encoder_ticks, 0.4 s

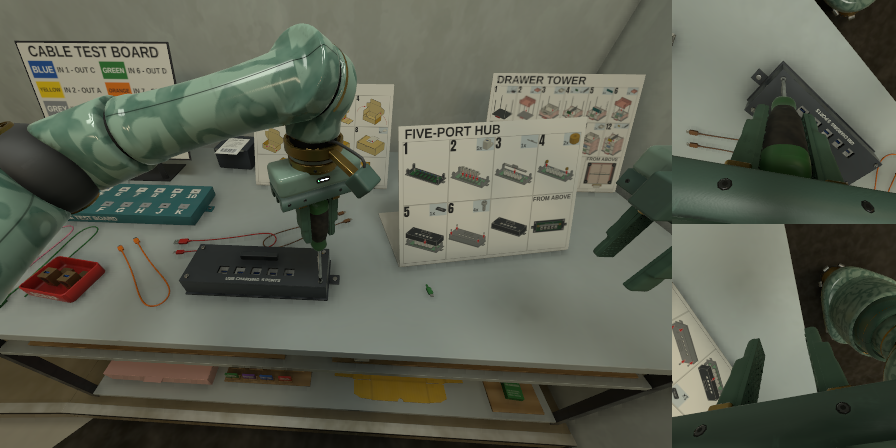R joints 114 72 -77 124 -125 140 92, 377 -322 232, 0 0 -100, -100 0 0, 38. L joints 104 19 -77 99 143 -131 -21, 460 45 190, 1 1 -100, -51 86 1, 29. Torso joints 274. Base. Camera 176 4 465, 74 4 -68, 5 -100 0
3346,2864,1169,3458,625,3641,3095,38,3232,2261,1168,3172,3673,561,1810,29,274,0,0,2048

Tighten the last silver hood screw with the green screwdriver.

3347,2863,1168,3455,625,3642,3093,38,3178,2254,1226,3178,3684,482,1269,19,274,0,0,2048
